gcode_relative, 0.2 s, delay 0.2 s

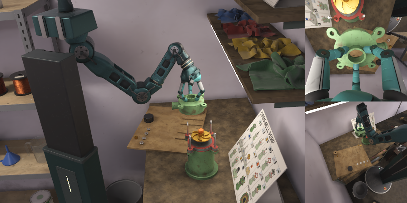R 324 -403 321, 0 0 -100, 6 100 0, 44, tips 0 -29 151, 26 15 151, -28 16 152. Base. Camera -928 -946 1041, 75 46 -47, 48 -87 -8

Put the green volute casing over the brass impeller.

G91 G1 X-33.5 Y-27.5 Z2.9 A0.0 B-0.3 C0.5 S29.7
